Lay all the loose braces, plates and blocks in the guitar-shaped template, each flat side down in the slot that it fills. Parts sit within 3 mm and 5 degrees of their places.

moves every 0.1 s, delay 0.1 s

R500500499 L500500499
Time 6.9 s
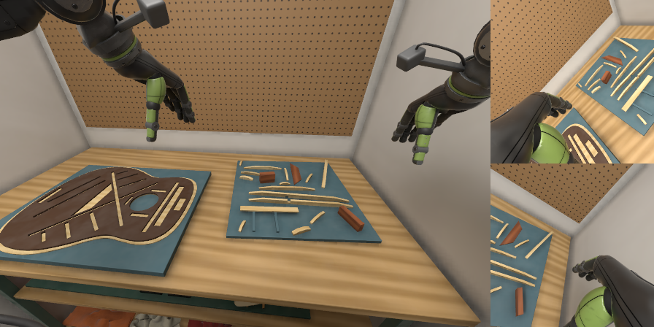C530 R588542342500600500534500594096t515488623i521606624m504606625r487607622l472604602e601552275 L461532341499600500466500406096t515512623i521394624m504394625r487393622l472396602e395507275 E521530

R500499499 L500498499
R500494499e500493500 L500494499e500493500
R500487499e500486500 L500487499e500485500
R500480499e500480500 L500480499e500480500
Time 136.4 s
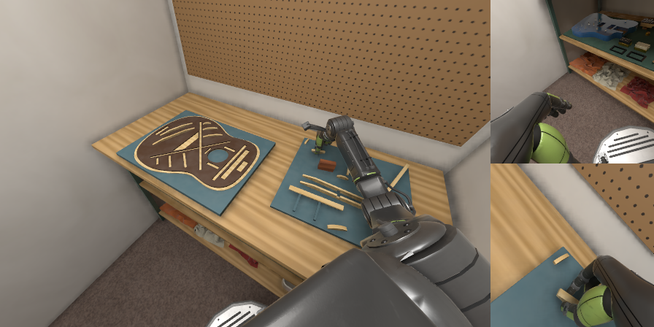C546 R579639404499600500523501597003t516534625i516560626m507544565r490542557l478541552e587605307 L438666230537592512559487420096t515512623i521394624m504394625r487393622l472396602e472598143 E471546

Rt500495500i500504500m500498504l501498503
Rt499498500m500500507l500499502
Rm500500505r500500502l500500502
Rm500501504r500500502
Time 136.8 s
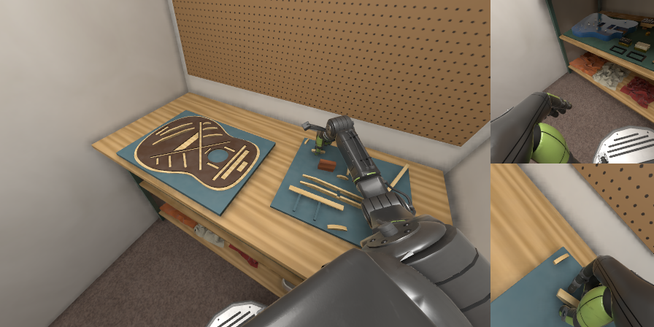C546 R579639404499600500523501597011t515528625i515566625m507543571r490541561l478540555e587605307 L438666230537592512559487420096t515512623i521394624m504394625r487393622l472396602e472598143 E471546

Rr500500502l500500502
R499500500499500497500m499500502r500500502
R498500500498499493500r500500502l501500502
R497500500497499489500m500500501r500500502
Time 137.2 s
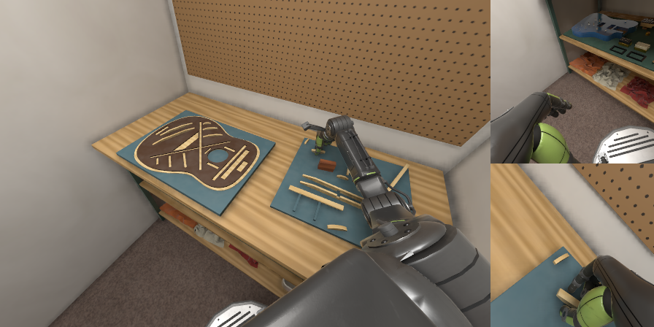C546 R579639404503600499522501597011t515528625i515566625m506543574r490541563l478539557e586604307 L438666230537592512559487420096t515512623i521394624m504394625r487393622l472396602e472598143 E471546

R497500501497500486500l501500502
R497500501497500484500r500499501
R496501501496500483500r500499501
R496501500496500482500
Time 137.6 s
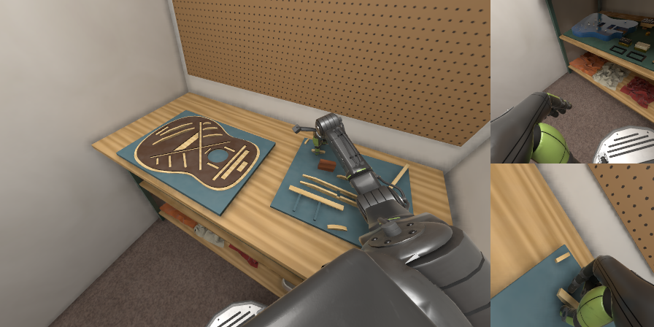C546 R579638404524597494522501598012t515528625i516566625m506543574r490540565l479539559e583603311 L438666230537592512559487420096t515512623i521394624m504394625r487393622l472396602e472598143 E471546

R496502500496500482500
R496502501496500482500
R497502501496500482500
R496503500496500482500
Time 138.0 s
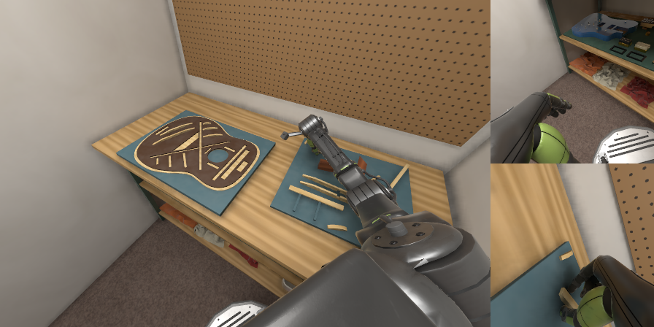C546 R579638405549586489522500598012t515528625i516566625m506543574r490540566l479539559e577602316 L438666230537592512559487420096t515512623i521394624m504394625r487393622l472396602e472598143 E471546

R497503500496500482500
R497503501496500484500
R498502500497500487500
R498502500498500490500
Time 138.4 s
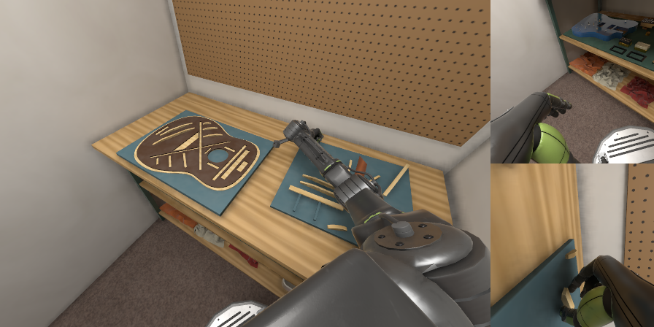C546 R578639405567572484522501597012t515528625i516566625m506543574r490540566l479539559e572602318 L438666230537592512559487420096t515512623i521394624m504394625r487393622l472396602e472598143 E471546

R499502500498500493500
hold
hold
hold
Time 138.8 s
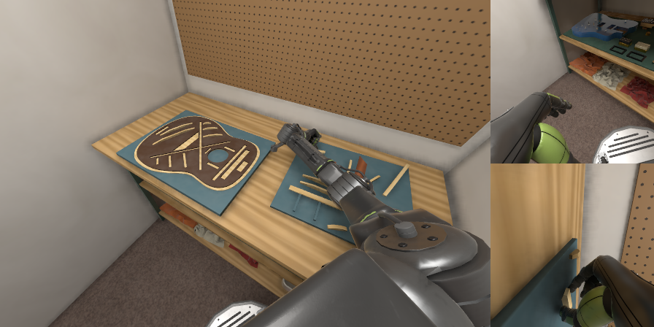C546 R578639405575564482522501597012t515528625i516566625m506543574r490540566l479539559e569602320 L438666230537592512559487420096t515512623i521394624m504394625r487393622l472396602e472598143 E471546

hold
hold
hold
R500501499
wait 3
Rt500506500i500495500
hold
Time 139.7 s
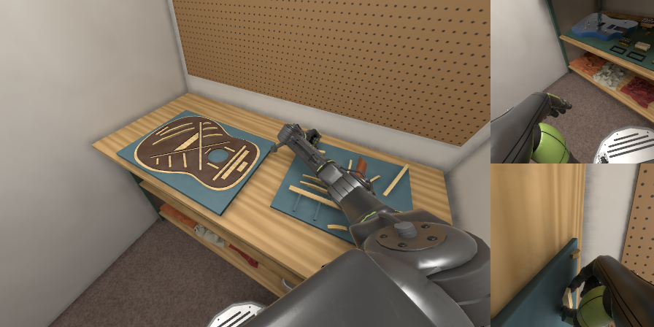C546 R578639404574564483522501597012t515528625i516566625m506543574r490540566l479539559e569602319 L438666230537592512559487420096t515512623i521394624m504394625r487393622l472396602e472598143 E471546

Rt500506500i500495500
Rt500505500i500495500
Rt500505500i501495500
Rt500501499i500498499
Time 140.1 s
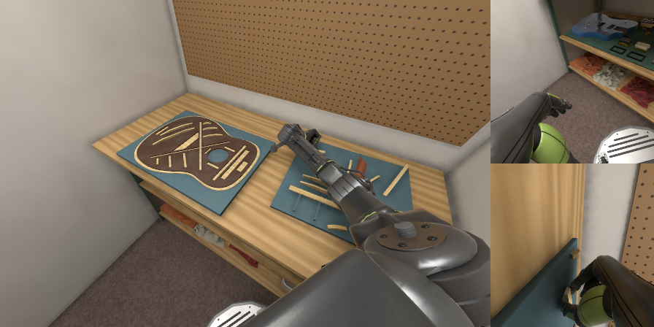C546 R578639404574564483522501597002t515535625i515560626m506543574r490540566l479539559e569602319 L438666230537592512559487420096t515512623i521394624m504394625r487393622l472396602e472598143 E471546

Rt501505498i501494498m500500499r500500499l500500499
Rm500500497r500500497l500500497
Rt501506498
Rm500500497r500500497l500500498
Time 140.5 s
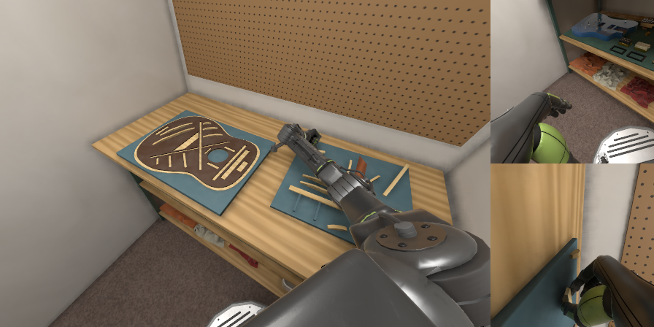C546 R578639404574564483522501597001t515535624i516559626m507544572r490540564l479539557e569602319 L438666230537592512559487420096t515512623i521394624m504394625r487393622l472396602e472598143 E471546

Rt500506499m500500497r500501498l500501498
Rt500505499m500500497r500501498
R500498500
R499494500
